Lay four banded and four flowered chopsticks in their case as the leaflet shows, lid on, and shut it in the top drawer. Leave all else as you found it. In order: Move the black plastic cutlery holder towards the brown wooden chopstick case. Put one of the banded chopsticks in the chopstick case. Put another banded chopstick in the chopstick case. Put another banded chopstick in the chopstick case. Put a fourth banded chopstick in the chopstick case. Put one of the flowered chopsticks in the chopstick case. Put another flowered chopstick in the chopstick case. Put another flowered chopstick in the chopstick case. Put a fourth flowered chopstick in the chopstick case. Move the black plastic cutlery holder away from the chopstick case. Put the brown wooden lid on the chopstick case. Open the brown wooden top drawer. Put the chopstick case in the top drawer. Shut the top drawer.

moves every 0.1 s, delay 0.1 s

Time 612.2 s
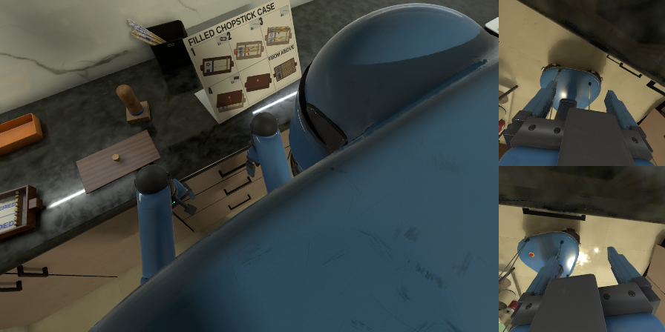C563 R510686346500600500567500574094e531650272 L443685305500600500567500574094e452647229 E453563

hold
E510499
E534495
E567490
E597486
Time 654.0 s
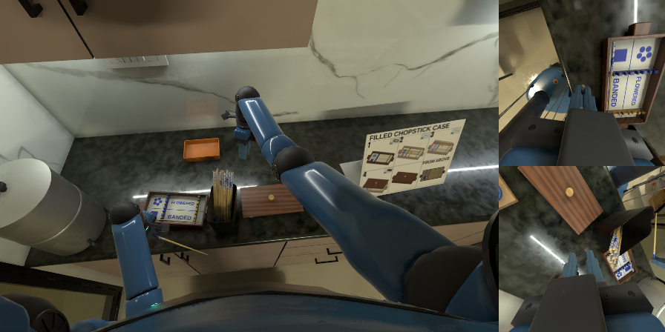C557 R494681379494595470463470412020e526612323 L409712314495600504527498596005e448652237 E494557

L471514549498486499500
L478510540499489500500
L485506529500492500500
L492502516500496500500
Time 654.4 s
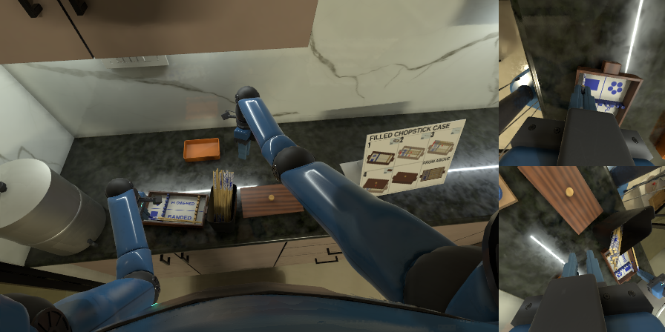C557 R494681379494595470463470412020e526612323 L397718332496600500507500600005e436650260 E494557

hold
hold
hold
hold
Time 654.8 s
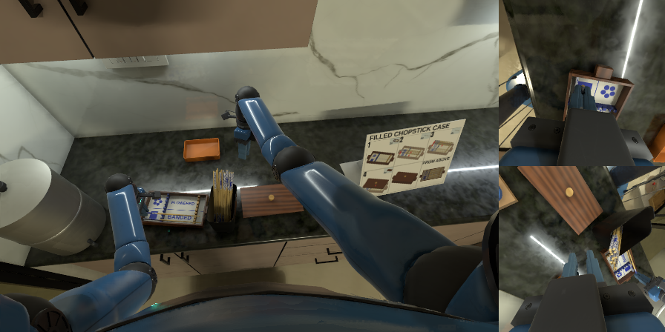C557 R494681379494595470463470412020e526612323 L396718335496600500505500600005e434648265 E494557

hold
L500510500
L501518500501500500500
L501517500
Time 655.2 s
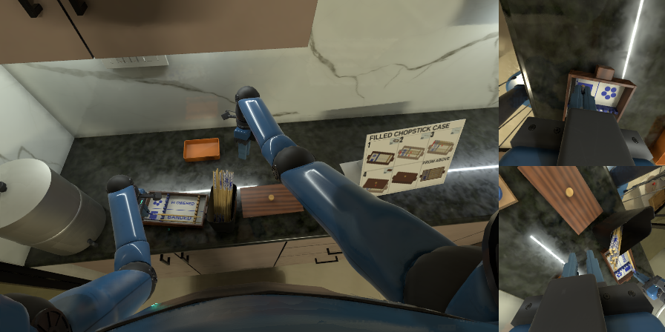C557 R494681379494595470463470412020e526612323 L396721335496600500505501600005e434648265 E494557

L500512500500500500510
L500506500500500500505
hold
hold
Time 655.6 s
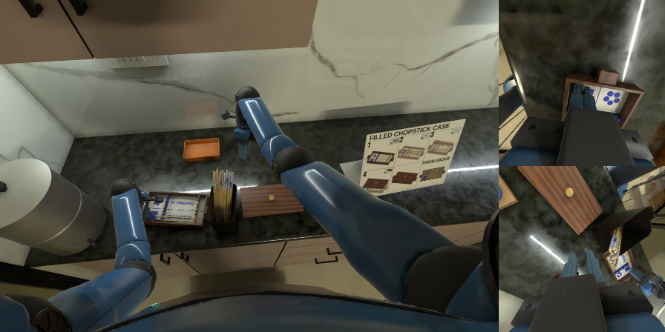C557 R494681379494595470463470412020e526612323 L396726335496600500505500600005e433648266 E494557

hold
hold
hold
hold
L500497500
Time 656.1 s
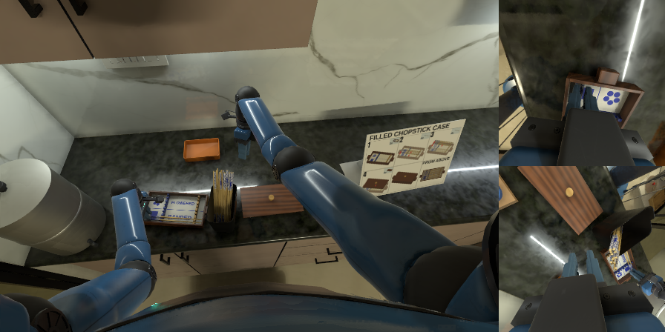C557 R494681379494595470463470412020e526612323 L396726335496600500505500600010e433648266 E494557

L501486500
L504475500500502501500
L517468504502507505500
L532465507503513510500
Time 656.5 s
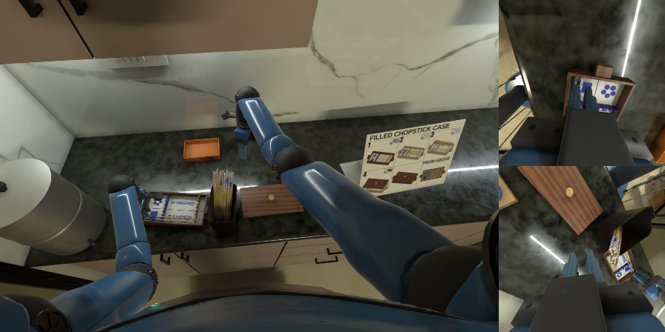C557 R494681379494595470463470412020e526612323 L398718336494600501508499600010e435649264 E494557

L542465509504518513500
L549467511504521515500
L553469512505523516500
L554471513505523516500
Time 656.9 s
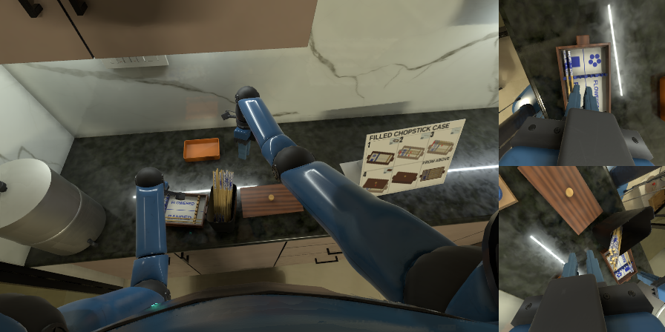C557 R494681379494595470463470412020e526612323 L417703341475596512536498593010e443651256 E494557

L554474514505523516500
L555475514505524516500
L557476515505524516500
L559478515505524516500
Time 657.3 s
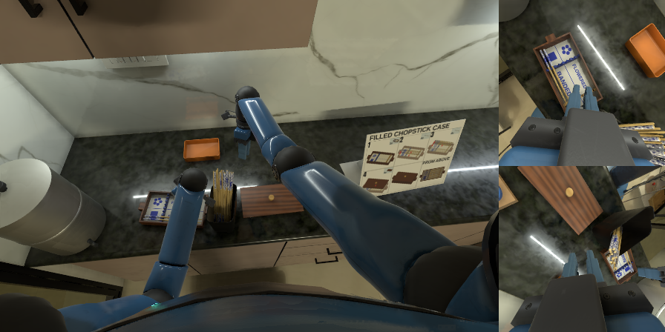C557 R494681379494595470463470412020e526612323 L441691347460586531567505574010e448652251 E494557

L560481515506524516500
L560483515506524517500
L559486515505524517500
L557489514505523515500
